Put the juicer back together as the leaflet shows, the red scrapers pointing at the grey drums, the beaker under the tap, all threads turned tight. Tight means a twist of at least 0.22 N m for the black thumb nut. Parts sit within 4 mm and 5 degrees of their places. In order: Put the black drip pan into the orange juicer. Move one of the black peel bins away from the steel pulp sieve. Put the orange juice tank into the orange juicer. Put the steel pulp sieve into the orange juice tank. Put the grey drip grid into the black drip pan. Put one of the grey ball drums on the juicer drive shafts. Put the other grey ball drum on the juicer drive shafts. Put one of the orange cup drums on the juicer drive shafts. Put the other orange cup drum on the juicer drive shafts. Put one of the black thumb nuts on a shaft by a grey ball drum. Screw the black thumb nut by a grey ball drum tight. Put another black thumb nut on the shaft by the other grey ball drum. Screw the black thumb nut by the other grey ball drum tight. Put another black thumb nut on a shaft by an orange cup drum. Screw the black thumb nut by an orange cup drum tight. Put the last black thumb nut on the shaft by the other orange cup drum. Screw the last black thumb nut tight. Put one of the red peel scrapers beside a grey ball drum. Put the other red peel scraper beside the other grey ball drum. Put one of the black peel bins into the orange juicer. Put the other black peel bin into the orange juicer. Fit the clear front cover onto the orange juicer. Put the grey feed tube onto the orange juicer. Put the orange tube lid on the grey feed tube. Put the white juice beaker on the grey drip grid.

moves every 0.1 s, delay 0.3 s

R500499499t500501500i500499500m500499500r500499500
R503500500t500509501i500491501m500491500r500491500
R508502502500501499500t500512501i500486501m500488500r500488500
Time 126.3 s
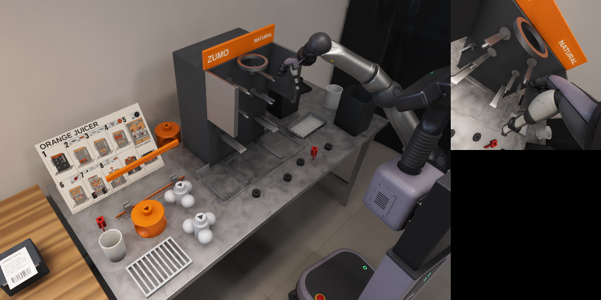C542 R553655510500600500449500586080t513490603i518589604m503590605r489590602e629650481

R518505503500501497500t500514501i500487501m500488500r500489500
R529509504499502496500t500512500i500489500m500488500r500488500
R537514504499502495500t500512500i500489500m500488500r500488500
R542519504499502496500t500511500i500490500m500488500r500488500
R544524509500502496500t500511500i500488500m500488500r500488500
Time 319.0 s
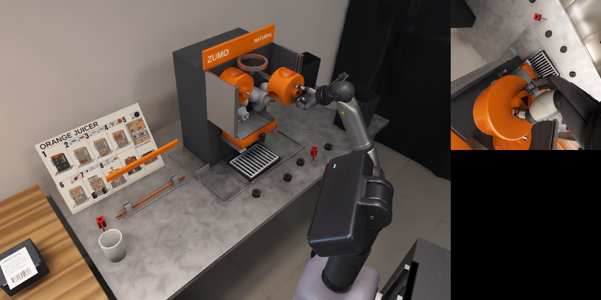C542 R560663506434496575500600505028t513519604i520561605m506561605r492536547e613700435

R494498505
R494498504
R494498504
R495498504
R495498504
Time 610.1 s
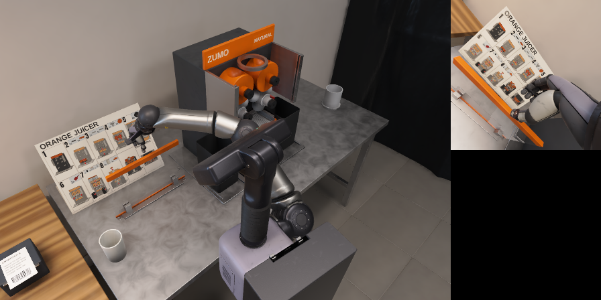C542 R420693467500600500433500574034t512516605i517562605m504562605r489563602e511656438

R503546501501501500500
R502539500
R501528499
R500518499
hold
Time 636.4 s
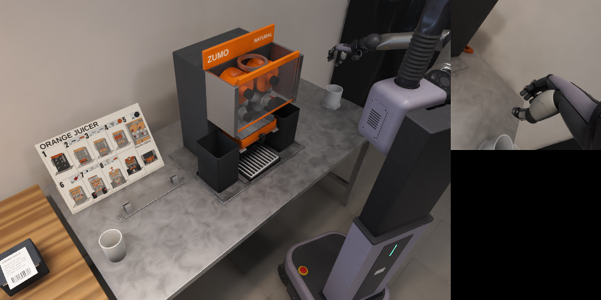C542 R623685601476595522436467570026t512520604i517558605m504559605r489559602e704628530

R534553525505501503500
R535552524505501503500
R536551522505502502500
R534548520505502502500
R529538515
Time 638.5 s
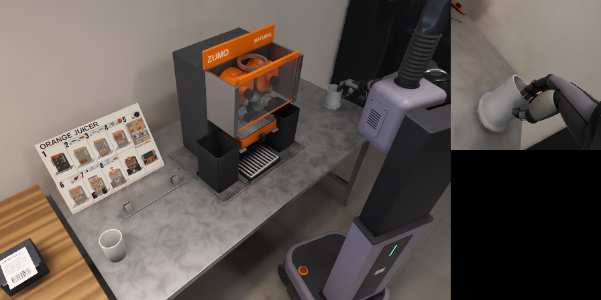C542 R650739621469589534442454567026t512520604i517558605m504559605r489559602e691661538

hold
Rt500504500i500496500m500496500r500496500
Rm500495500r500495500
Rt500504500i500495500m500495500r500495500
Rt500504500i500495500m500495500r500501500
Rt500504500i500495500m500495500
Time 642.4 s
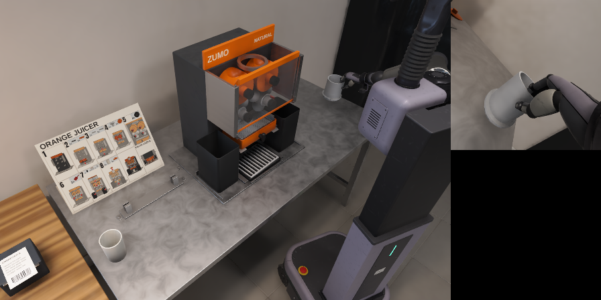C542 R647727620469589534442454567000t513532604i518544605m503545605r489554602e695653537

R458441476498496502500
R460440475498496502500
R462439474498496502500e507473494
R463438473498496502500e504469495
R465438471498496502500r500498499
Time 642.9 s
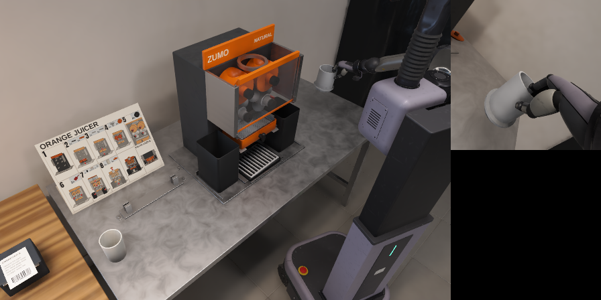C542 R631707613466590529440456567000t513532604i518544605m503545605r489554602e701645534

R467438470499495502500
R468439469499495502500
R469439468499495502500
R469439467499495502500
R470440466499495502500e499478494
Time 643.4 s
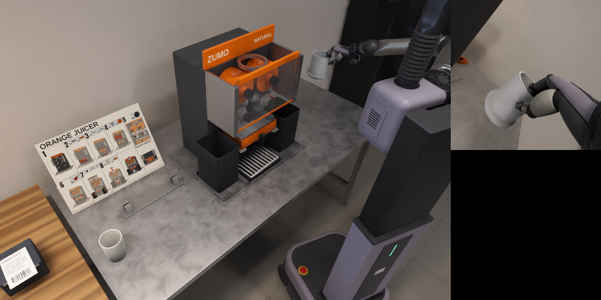C542 R616682602462589525438456565000t513532604i518544605m503545605r489553601e703634532

R470440464500494502500
R470441463500494501500
R470441462500494501500
R470442461500494501500
R470443460500494501500
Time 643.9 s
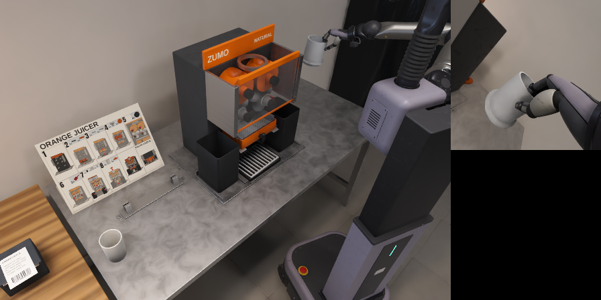C542 R604658589458588521435455561000t513532604i518544605m503545605r489553601e703623529

R469445458501494501500
R468447457501494501500
R467449455501493501500
R465451454501493501500
R463453452501493500500
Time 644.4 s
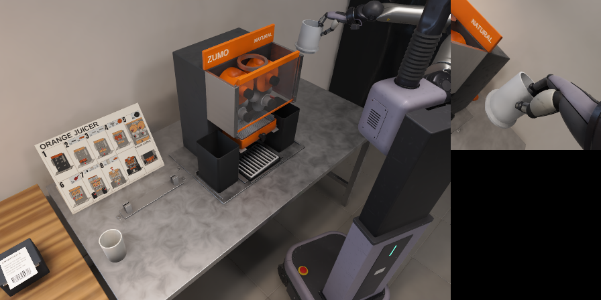C542 R592635573456588518430454555000t513532604i518544605m503545605r489553601e698613528

R461457451502493500500e471476497
R458461450502493499500e467477497
R455467449502492499500e463476496
R452473449502492498500
R448481449502492498500
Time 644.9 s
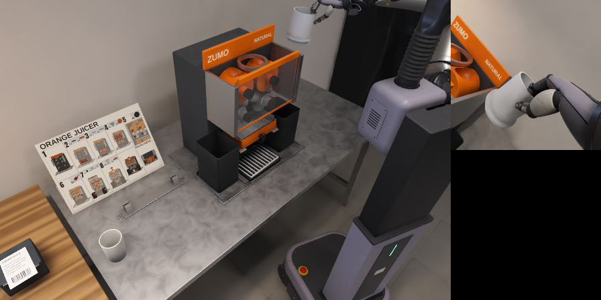C542 R577616555454588515426453547000t513532604i518544605m503545605r489553601e689602526

R444488451503493497500
R441496454503493497500
R439503457503494496500
R439511462502494496500
R441516468502495496500
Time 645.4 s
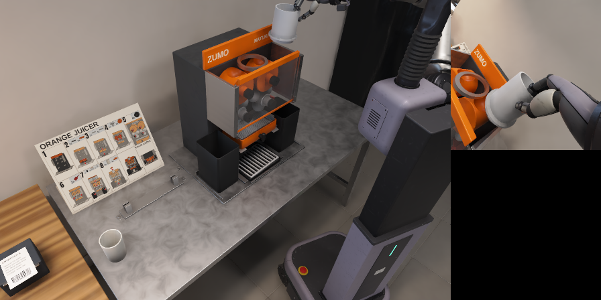C542 R557607535456589513419455538000t513532604i518544605m503545605r489553601e672592523

R452516476502496497500
R465513484502498498500
R480507491501499499500
hold
hold
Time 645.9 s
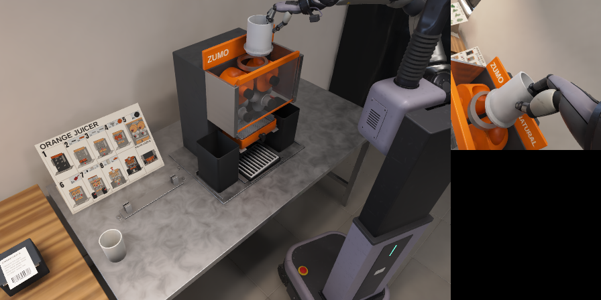C542 R534612522461591512414459531000t513532604i518544605m503545605r489553601e648589519

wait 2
R500500499
hold
R501504499
R501508500500500499500
R500511500499500499500
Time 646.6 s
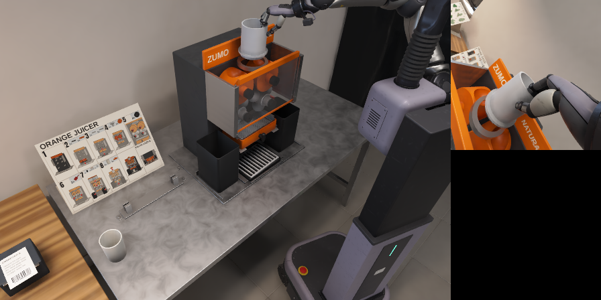C542 R531614520461591512414459530000t513532604i518544605m503545605r489553601e642589517

R500511499
R500508499
hold
hold
hold
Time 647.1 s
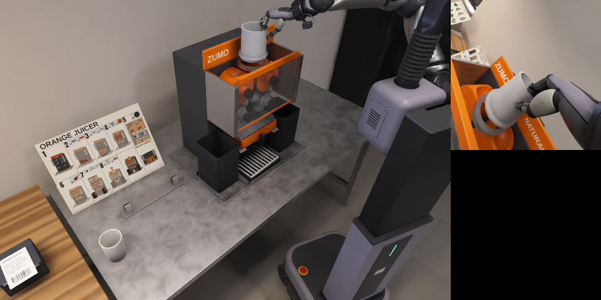C542 R531617521462592512413460530000t513532604i518544605m503545605r489553601e642590518

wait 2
R500500499
R500502499
R500505499
R500506499e500499497
R500507499e500498497
R500507499
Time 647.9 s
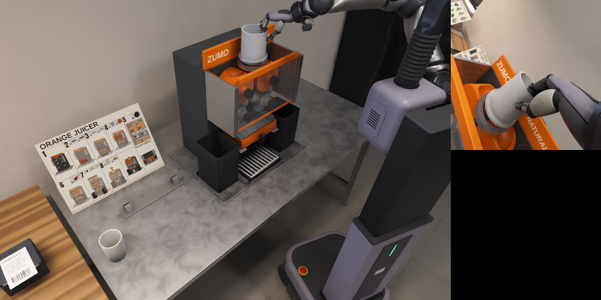C542 R531618520462592512413461530000t513532604i518544605m503545605r489553601e642590518

R500507499499500500500
R500507499
R500506499
hold
hold
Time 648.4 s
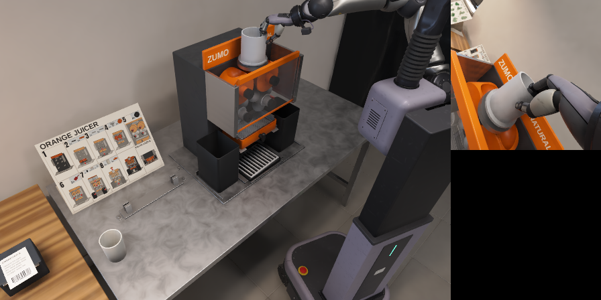C542 R531621520462592511413461530000t513532604i518544605m503545605r489553601e642590518

R500500499
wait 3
Rt500512496i499494498
Rt500504498i500498499m500499499r500499500
Rt500499500i500501500m500501500r500501500
Rt500498500i500502500m500502500r500502500
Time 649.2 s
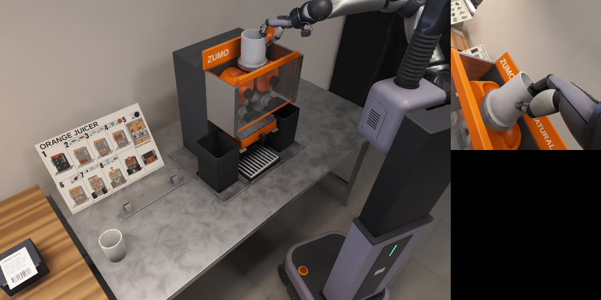C542 R531623520462592511413461531000t513532604i517545605m503545605r489553601e642590518

Rt500497500i500503500m500503500r500504500
Rt500496500i500504500m500504500r500505500
Rt500492500i500509500m500510500r500508501
Rt500494500r500505501
Rr500501501
Rr500496500
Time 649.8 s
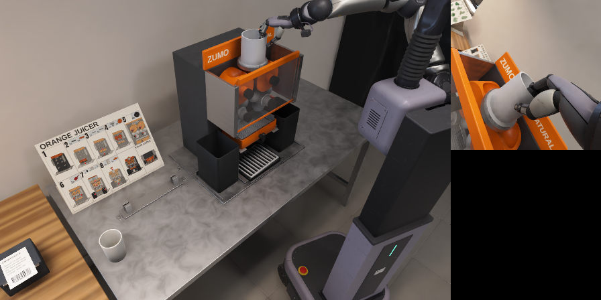C542 R531623520462592511413461531007t513528604i517548605m503548605r489557601e642590518

Rr500495500
R500497499i500501500
R501492499
R502482499
R505471498
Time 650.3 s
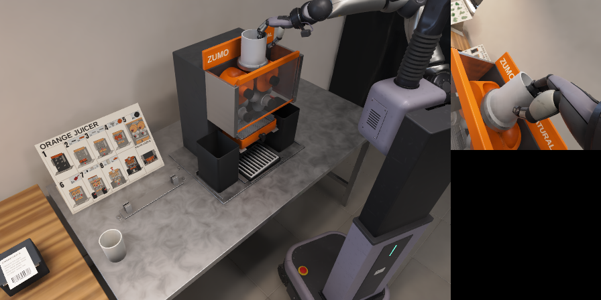C542 R531623520462592511413461531021t512522604i517556605m503557605r489558602e642590518

R510461498501501501500
R517456499503501504500
R528470510506502508500
R538491523508501510500
R542514535508501510500e552500508
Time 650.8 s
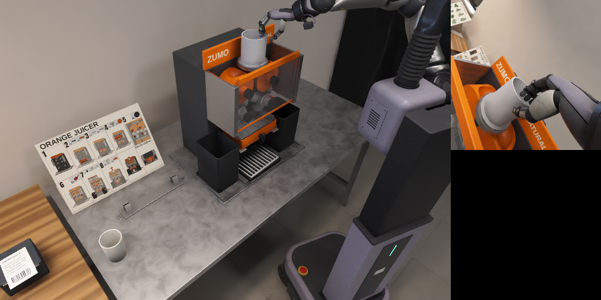C542 R532615520462592511413461531022t512522604i517557605m503557605r489557602e644589518

R541530541507500507500
R537539543506499504500
R534544542505499502500
R532546542505499501500
R532547542504499500500
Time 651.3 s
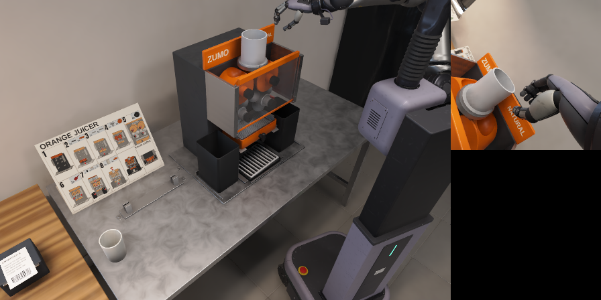C542 R546612530452585521419448528022t512522604i517557605m503557605r489557602e660588519

R531547542504499499500
R530548542504498498500
R529548541504498498500
R529548541504498498500e524536518
R529548541504498497500e521533515
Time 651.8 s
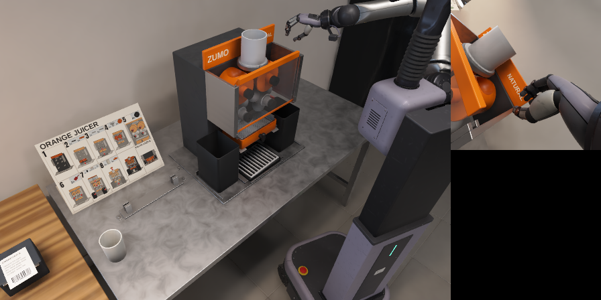C542 R559630548450583526420444523022t512522604i517557605m503557605r489557602e674597528

R529548541504499497500
R529548541503499496500
R529549540503498496500
R530548540503498495500
R530548540503498495500
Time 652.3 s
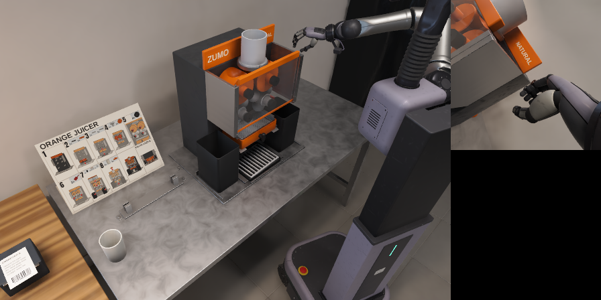C542 R572649565451583529418446518022t512522604i517557605m503557605r489557602e684611535

R531548540503498495500
R531548539503498494500
R532548539503498493500
R532547538503497493500
R534547537503497493500e489513508
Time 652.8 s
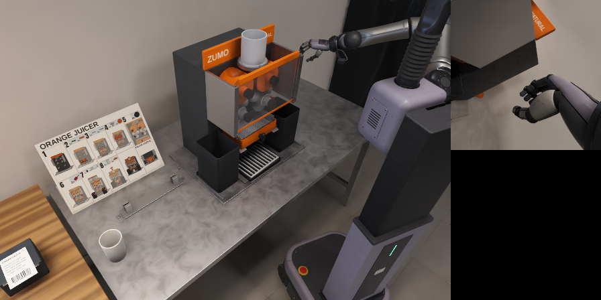C542 R584669582456584531414450513022t512522604i517557605m503557605r489557602e687618537

R535546537503497492500e487515509
R537545536503497492500e485516509
R538544536502498491500e485519509
R540543535502498490500
R542541534502497490500
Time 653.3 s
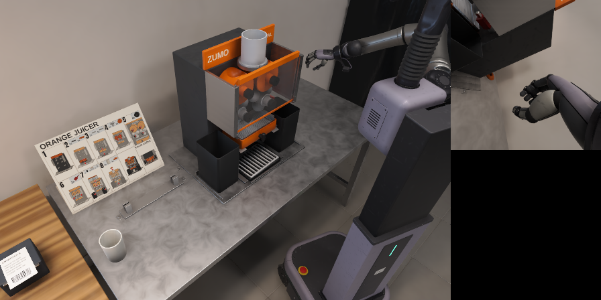C542 R598689598462587532410458508022t512522604i517557605m503557605r489557602e683624540

R544539531502497489500
R544536528502497489500
R538528521502498491500
R528519515502498493500
R517510508
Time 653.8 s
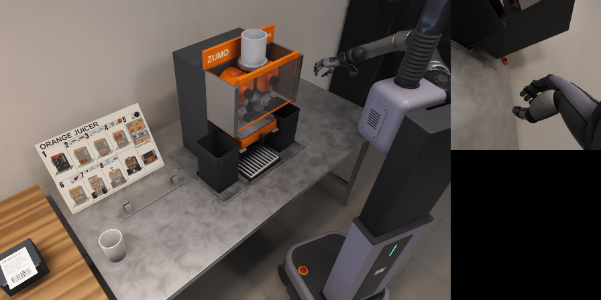C542 R615707613473590533405470503022t512522604i517557605m503557605r489557602e677633544

hold
R503501500500500499500
hold
hold
R499499499
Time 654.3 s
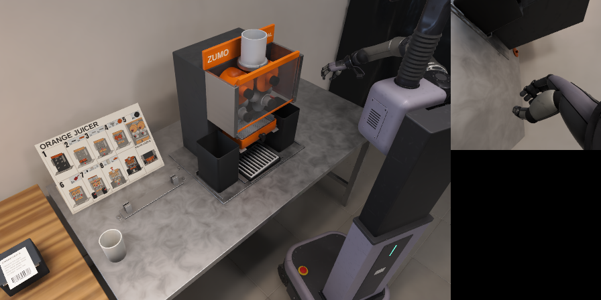C542 R627715619480592534402479500022t512522604i517557605m503557605r489557602e674641545

Rt500499501i500501501
Rt500493502i501508502m500504501r500497499
Rt500482502i502518502m501515502r501485489
Rt500474499i502527499m502525501r502477473
Rt500475497m502527499r502482463
Ri501514497r501492469
hold
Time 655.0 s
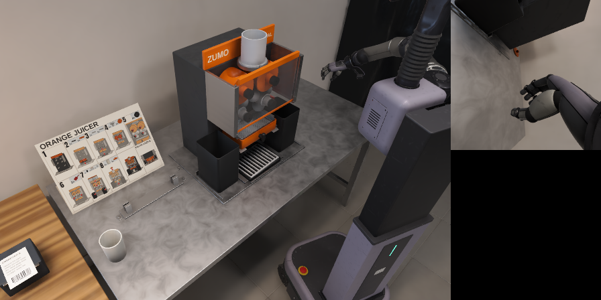C542 R627715619480592534402479500036t512515606i518566607m503562606r490551599e674641545

Rr500500493
Rm500501500r500501496
hold
B501500501
B504499510
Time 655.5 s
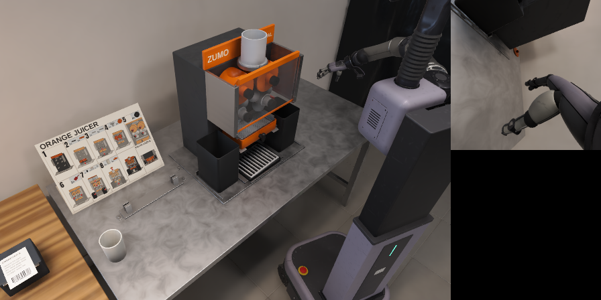C542 R627715619480592534402479500080t512490603i520589604m505589605r491533558e674641545

B510498525
B518497541
B524497553
B528496563
B530496568
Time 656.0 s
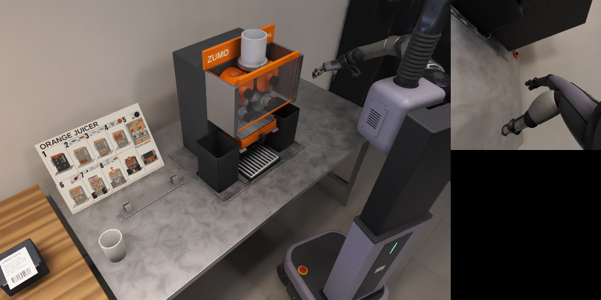C542 R618715621478592533402479495080t512490603i520589604m505589605r491534556e670641549

B530496569
B528496565
B525496557
B520497545
B513498530
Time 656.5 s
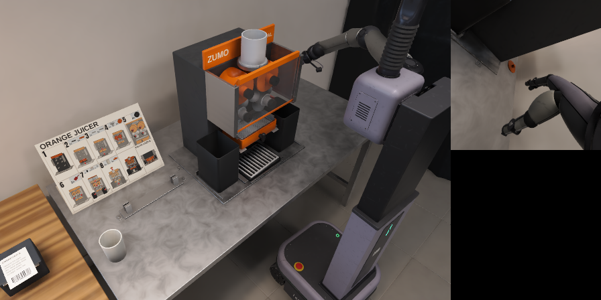C542 R572715628471592527406479472080t512490603i520589604m505589605r491534556e641641569

B505499514
B503498510
B508495521
B515490537
B520487551
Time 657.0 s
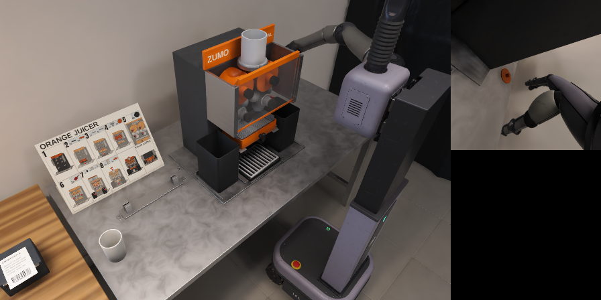C542 R548715627469592523410479461080t512490603i520589604m505589605r491534556e621640578

B524485562
B527484568
B527483569
B525484565
B522486557
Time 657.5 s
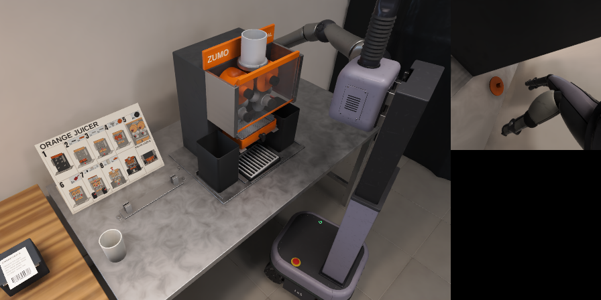C542 R519715623465592517418479446080t512490603i520589604m505589605r491534556e602641586

B518489545
B512493530
B505497514
hold
hold
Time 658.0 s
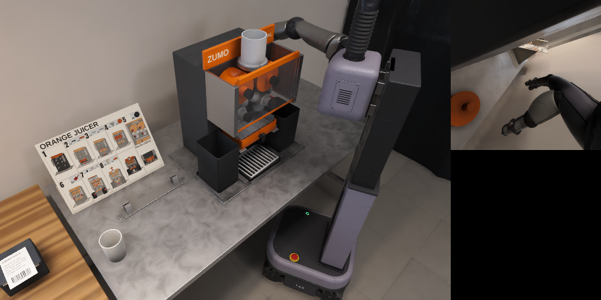C542 R485715612462592510431479430080t512490603i520589604m505589605r491534556e573641594

hold
hold
hold
hold
hold
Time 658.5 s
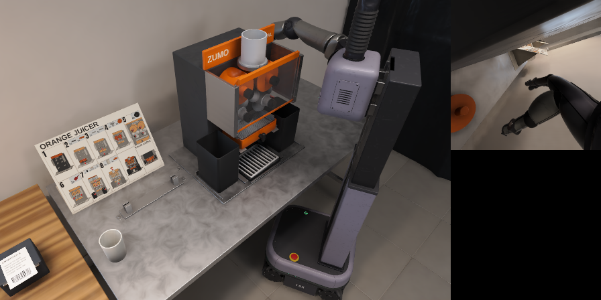C542 R484715611462592509432479429080t512490603i520589604m505589605r491534556e569641594

hold
hold
R500502499
R501509499e500510500
R501517499e500519500
R501526499e500527500
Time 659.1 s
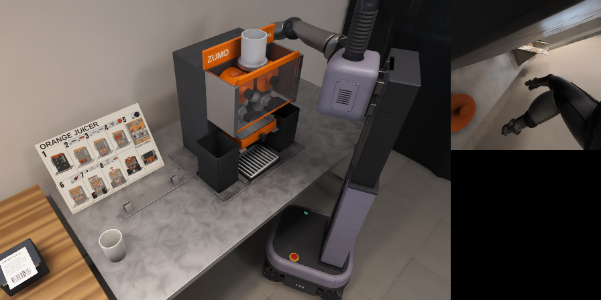C542 R484715611462592509432479429080t512490603i520589604m505589605r491534556e569641594

R500532499e499533499
R500534499e500535500
R500532498e499533500
R501526499e500527500
R501524499e499524499
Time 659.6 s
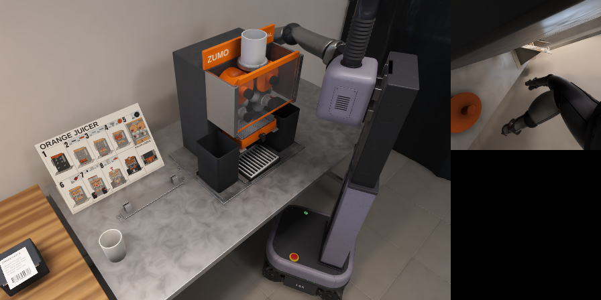C542 R484723611462592509432479429080t512490603i520589604m505589605r491534556e569648594

R501524499e500525500
R500526499e500528500
R500524499e501527501
R500519499e502522501
hold
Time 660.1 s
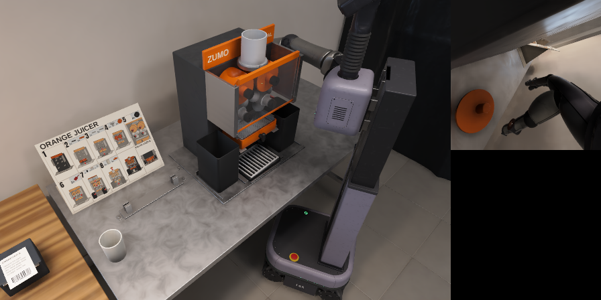C542 R484735611462592509432479429080t512490603i520589604m505589605r491534556e569660593

hold
hold
hold
hold
hold
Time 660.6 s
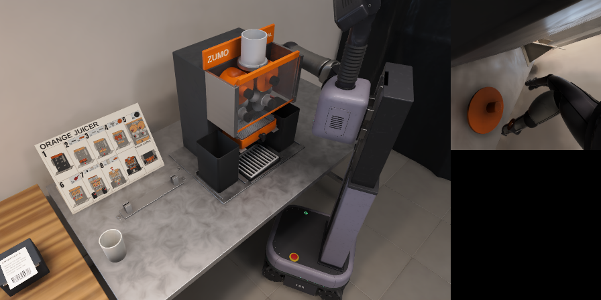C542 R483742611462592509432479429080t512490603i520589604m505589605r491534556e569668594

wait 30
Rt500514502i500492501m500492500
Rt500517502i500488501m500488500
Rt500515501i500487500m500488500
Rt500510500i500489500m500488500
Rt500504500i500489500m500488500
Rt500506500i500495500m500493500
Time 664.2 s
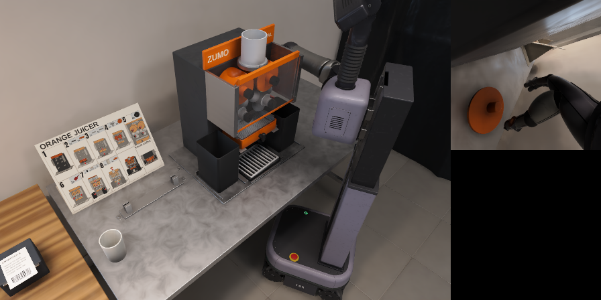C542 R484742611462592509432479429069t512500605i520581606m505582605r491534556e569668594

Ri500495500m500495500
Ri500499500m500499500r500500499
Rt501510499i500495500m500495499r500500498
Rt500502500i500498500m500498500r500500499
R501502499t500498500i500499500m500499500r500500501
